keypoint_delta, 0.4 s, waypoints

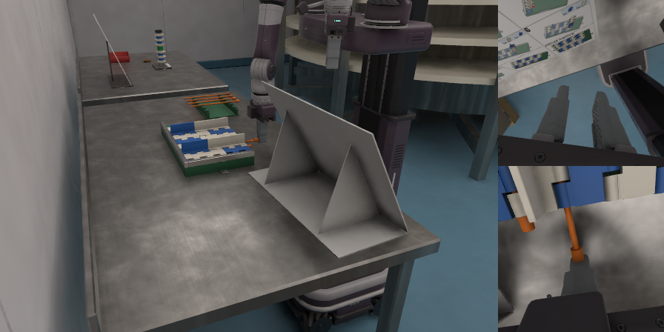R 42 482 1176, 0 100 1, -38 -1 92, 0. L 216 209 1032, 0 100 1, 13 -1 99, 30. Base. Camera 520, 0 44 90, 100 0 0

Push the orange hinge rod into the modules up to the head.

R474500489498499500498499500 L500500500500500499500500499 B500500500
